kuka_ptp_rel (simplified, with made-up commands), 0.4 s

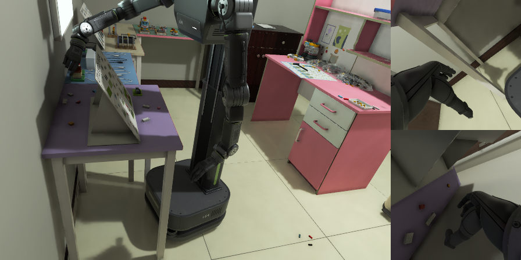R joints 45 57 -66 88 93 -35 -74, 551 -257 896, 41 -7 -91, 19 98 1, 37, tips 12 5 95, 13 74 96, 5 37 62, -8 34 55, -18 33 50. L joints -3 18 -113 32 -61 -65 160, 116 246 539, 22 9 -97, -97 8 -21, 81, tips 13 10 103, 18 -89 104, 3 -90 105, -11 -90 102, -24 -88 86. Torso joints 815. Base. Camera 709 987 1361, -50 -70 -51, -85 51 13

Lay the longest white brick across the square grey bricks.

R: PTP_REL {A1 -5.66, A2 -13.38, A3 3.50, A4 -18.60, A5 3.80, A6 8.72, A7 -17.76}
L: PTP_REL {A1 -0.03, A2 -0.03, A3 0.00, A4 -0.05, A5 -0.01, A6 -0.04, A7 0.03}
